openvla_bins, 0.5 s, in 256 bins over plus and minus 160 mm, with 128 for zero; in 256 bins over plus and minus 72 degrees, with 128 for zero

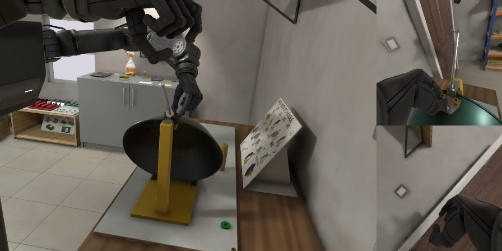R -7 -91 345, 57 80 18, 81 -50 -30, 11, tips 14 23 91, 14 56 92, 5 36 62, -8 34 55, -17 33 50. L -30 -34 775, -41 91 5, -60 -31 74, 4, tips 14 -27 104, 13 -51 105, 6 -36 56, -9 -35 49, -18 -35 45. Base. Camera 538, 8 -94 -33

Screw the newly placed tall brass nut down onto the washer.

128 128 128 128 128 128 34 128 128 128 128 128 128 128 128 128 128 128 128 128 128 128 125 128 129 135 58 104 14 128 128 128 128 128 128 128 128 128 128 128 129 128 128 128 128 128 128
